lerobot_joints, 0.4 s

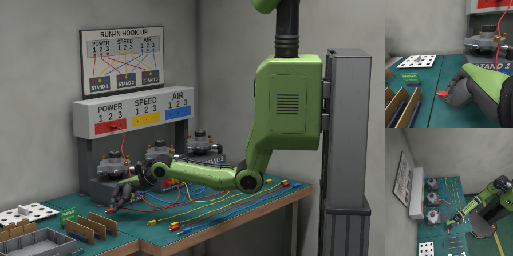R joints 9 11 91 -51 65, 602 -236 44, 45 38 -81, 65 -76 0, 0, tips 15 36 124, 18 58 125, 7 44 63, -10 42 56. Torso joints 714. Base. Camera 72 1637 733, 14 -97 -21, -99 -14 -1
{"j1.pos": 9.3, "j2.pos": 11.1, "j3.pos": 90.6, "j4.pos": -50.9, "j5.pos": 64.8, "grip.pos": 0, "thumb_x.pos": 15.3, "thumb_y.pos": 36.1, "thumb_z.pos": 123.6, "index_x.pos": 17.8, "index_y.pos": 58.5, "index_z.pos": 124.9, "middle_x.pos": 6.8, "middle_y.pos": 44.4, "middle_z.pos": 63.3, "ring_x.pos": -10.0, "ring_y.pos": 42.4, "ring_z.pos": 56.2, "t1.pos": 713.5, "forward.pos": 0.0, "left.pos": 0.0, "turn_left.pos": 0.0}

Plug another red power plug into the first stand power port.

{"j1.pos": 8.4, "j2.pos": 13.8, "j3.pos": 104.3, "j4.pos": -68.1, "j5.pos": 86.5, "grip.pos": 0, "thumb_x.pos": 17.4, "thumb_y.pos": 52.0, "thumb_z.pos": 118.1, "index_x.pos": 18.6, "index_y.pos": 42.4, "index_z.pos": 118.7, "middle_x.pos": 6.8, "middle_y.pos": 44.3, "middle_z.pos": 63.3, "ring_x.pos": -10.0, "ring_y.pos": 42.4, "ring_z.pos": 56.2, "t1.pos": 713.5, "forward.pos": -0.1, "left.pos": 0.0, "turn_left.pos": 0.0}
